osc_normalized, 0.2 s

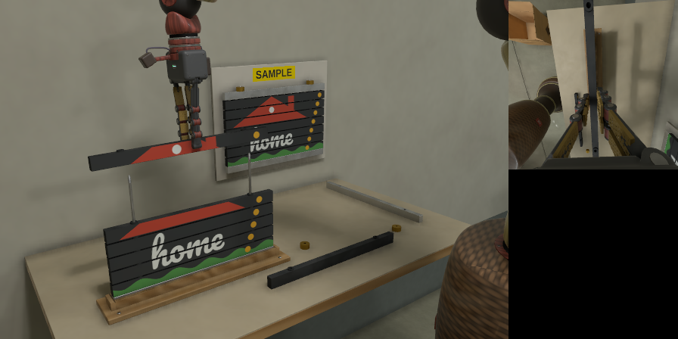R 687 164 334, -4 0 -100, 94 -33 -4, 14. Base. Camera 20 820 538, 59 -76 -29, -80 -61 -2

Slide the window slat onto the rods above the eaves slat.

[-0.023, -0.031, -0.069, 0.001, 0.009, 0.002, 1.00, 0.000, 0.000, 0.000]
